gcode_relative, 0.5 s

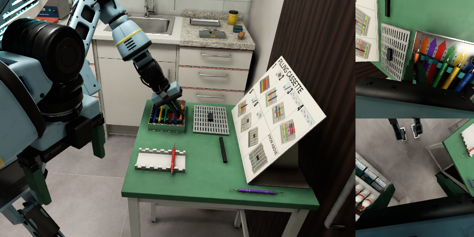R 366 9 294, 0 0 -100, 0 100 0, 110. L 257 613 40, 49 24 -83, -76 -36 -55, 9. Base. Camera 660 -203 629, -37 74 -56, 88 48 5

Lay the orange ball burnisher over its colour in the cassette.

T2 G91 G1 X-0.3 Y-0.3 Z-13.7 A0.0 B0.0 C0.0 S0.0
